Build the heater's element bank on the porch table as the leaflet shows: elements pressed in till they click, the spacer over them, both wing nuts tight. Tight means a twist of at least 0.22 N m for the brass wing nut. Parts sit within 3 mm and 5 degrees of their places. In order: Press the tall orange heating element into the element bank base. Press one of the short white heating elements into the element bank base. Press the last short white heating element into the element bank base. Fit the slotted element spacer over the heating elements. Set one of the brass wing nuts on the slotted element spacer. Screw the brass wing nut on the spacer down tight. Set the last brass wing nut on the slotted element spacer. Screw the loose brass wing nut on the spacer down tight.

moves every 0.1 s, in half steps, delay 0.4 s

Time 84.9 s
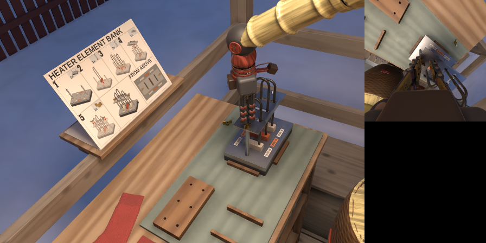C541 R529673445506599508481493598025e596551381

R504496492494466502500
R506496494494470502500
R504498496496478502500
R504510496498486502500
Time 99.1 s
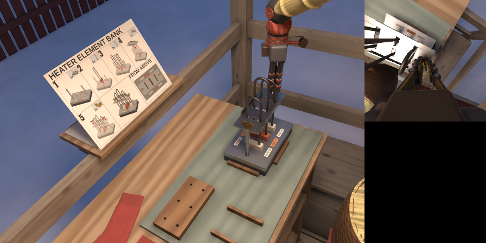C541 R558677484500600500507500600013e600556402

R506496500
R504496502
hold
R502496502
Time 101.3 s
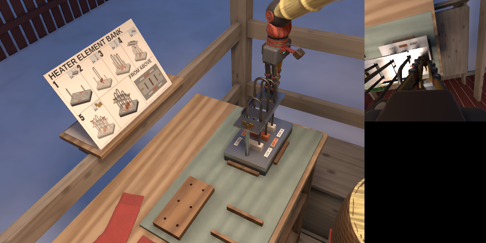C541 R558679484500600500569500572013e600557403

hold
R500494496
R500492496
R502486498
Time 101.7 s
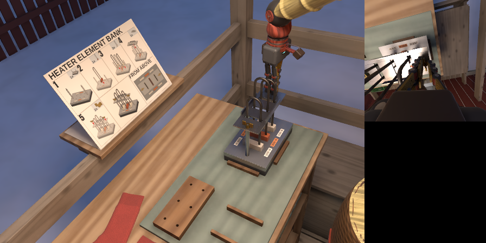C541 R558679484500600500569500572016e600556403

R502476498
R502468498
R500466498
R502476498
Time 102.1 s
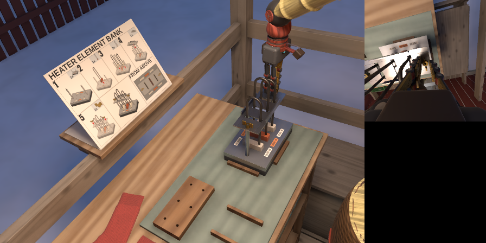C541 R558678483500600500569500572023e600556402

R500488498
hold
hold
R502496498494494506477
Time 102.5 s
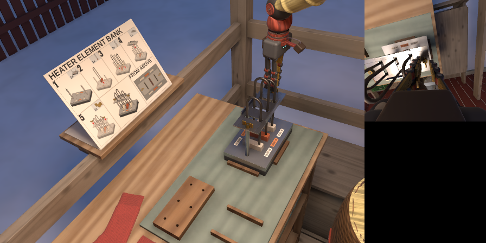C541 R558672484500600500569500572023e601555400

R502496498486488510500
R506498502482486513500
R506500504482486513500
R508500508482484515500
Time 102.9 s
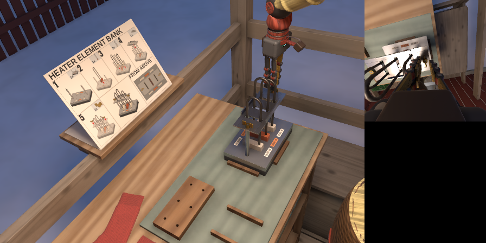C541 R558672484499600498568502573023e601555401

R510500514484484515500
R517502519488490510500
R517506521494494506500
R515516516
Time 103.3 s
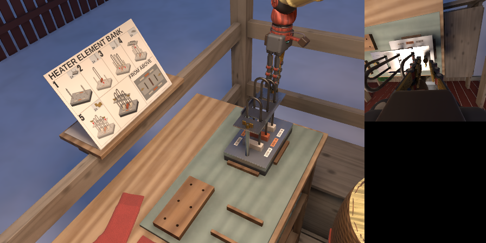C541 R559673485490598485559518578017e602557408

R512524504500498502500
R524516487
R535504473
R533496463
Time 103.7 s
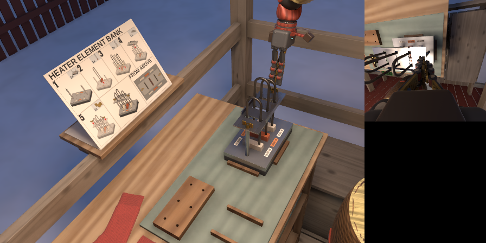C541 R562675489486597478554526580000e603561415

R517496461
R493492462
R475490465
R457488473
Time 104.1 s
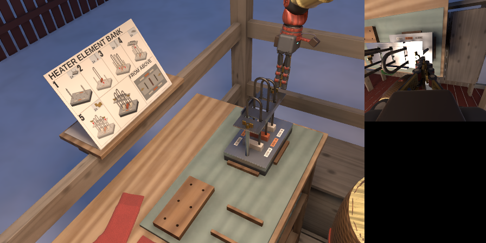C541 R567678485485597479553526581000e606559412

R445490484
R442492504
R447496526
R463500543
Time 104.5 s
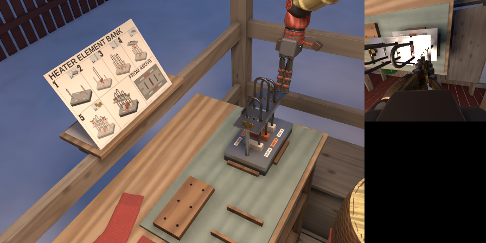C541 R563677479486597479554525581000e605557407

R480502553
R502506550
R517510541
R529504525
